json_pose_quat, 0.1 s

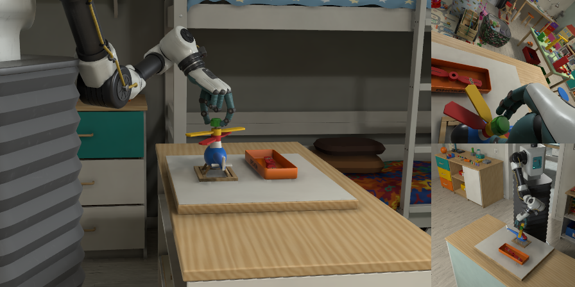R 466 -318 172, 0 1 -100, -7 -100 -1, 31, tips 15 24 124, 24 70 126, 6 70 126, -10 43 57, -22 42 51. Base. Camera -952 -856 419, 92 35 -20, 36 -93 2
{"arm": {"position": [0.466, -0.318, 0.172], "rotation": [0.003, -0.999, 0.035, 0.000], "gripper": 0.031, "thumb": [0.015, 0.024, 0.124], "index": [0.024, 0.070, 0.126], "middle": [0.006, 0.070, 0.126], "ring": [-0.010, 0.043, 0.057], "little": [-0.022, 0.042, 0.051]}, "base": [0.000, 0.000, 0.000]}

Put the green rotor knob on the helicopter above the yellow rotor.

{"arm": {"position": [0.465, -0.319, 0.173], "rotation": [0.003, -0.984, -0.179, 0.000], "gripper": 0.038, "thumb": [0.015, 0.021, 0.124], "index": [0.024, 0.073, 0.126], "middle": [0.006, 0.074, 0.126], "ring": [-0.010, 0.041, 0.063], "little": [-0.021, 0.040, 0.057]}}
